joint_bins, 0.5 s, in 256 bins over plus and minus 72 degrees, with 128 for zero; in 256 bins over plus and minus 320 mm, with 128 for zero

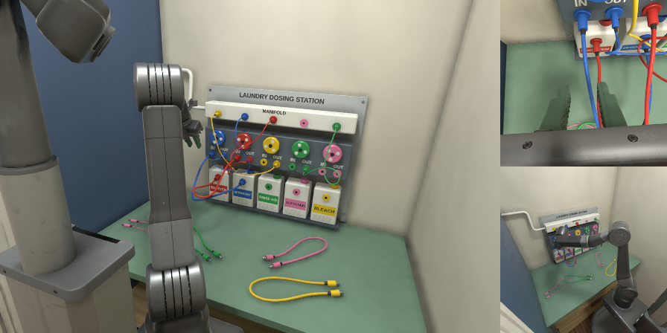R joints -40 26 72 -25 56 48, 608 273 347, 57 1 -82, 1 -100 0, 30. Torso joints 416. Base. Camera -345 -300 663, 89 31 -35, 34 -94 4

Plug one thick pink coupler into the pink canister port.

135 105 160 159 112 68 70 128 128 128 128
